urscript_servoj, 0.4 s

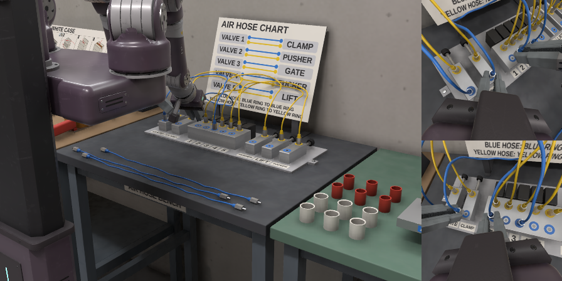R joints -32 55 46 59 20 -24 -10, 549 81 89, 64 24 -73, 36 -93 1, 13. L joints 14 58 39 68 -76 -38 20, 546 177 80, 48 -49 -73, -71 -70 0, 13. Torso joints 906. Base. Camera -730 -1020 621, 73 59 -34, 63 -78 -2
servoj([-0.5617, 0.9670, 0.8008, 1.0235, 0.3493, -0.4207, -0.1825]) # right
rq_move(218) # right
servoj([0.2502, 1.0157, 0.6881, 1.1858, -1.3185, -0.6606, 0.3575]) # left
rq_move(218) # left
set_torso([0.906])
set_base([0.000, 0.000, 0.0000])

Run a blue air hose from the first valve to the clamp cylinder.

servoj([-0.5564, 1.0079, 0.8075, 0.9863, 0.3079, -0.4386, -0.1387]) # right
rq_move(255) # right
servoj([0.2512, 1.0606, 0.6821, 1.1517, -1.3131, -0.6623, 0.3495]) # left
rq_move(255) # left
set_base([0.000, 0.000, -0.0001])
